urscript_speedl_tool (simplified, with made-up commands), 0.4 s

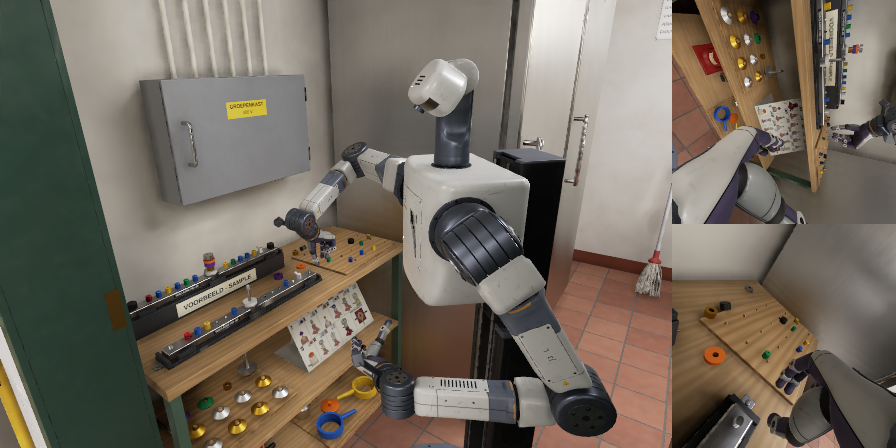R -78 582 1264, 6 99 11, 48 -12 87, 32, tips 15 23 124, 24 71 125, 6 70 125, -10 40 66, -21 39 59. L 62 609 859, 23 -26 94, 66 -66 -34, 96, tips 15 12 123, 21 -106 124, 4 -106 125, -13 -107 122, -28 -104 102. Base. Camera 662, -2 34 94, 100 4 0

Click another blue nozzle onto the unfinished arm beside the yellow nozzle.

right: speedl(in_tool([-0.051, 0.218, 0.064, 0.00, -0.08, 0.64]), a=5)
right: rq_move(168)
right: set_thumb([0.000, 0.000, 0.000])
right: set_index([0.000, 0.000, 0.000])
right: set_middle([0.000, 0.000, 0.000])
right: set_ring([0.000, 0.000, 0.000])
right: set_little([0.000, 0.000, 0.000])
left: speedl(in_tool([0.000, 0.000, 0.000, 0.00, 0.00, 0.00]), a=5)
left: rq_move(0)
left: set_thumb([0.000, 0.000, 0.000])
left: set_index([0.000, 0.000, 0.000])
left: set_middle([0.000, 0.000, 0.000])
left: set_ring([0.000, 0.000, 0.000])
left: set_little([0.000, 0.000, 0.000])
set_base([0.000, 0.000, 0.000])
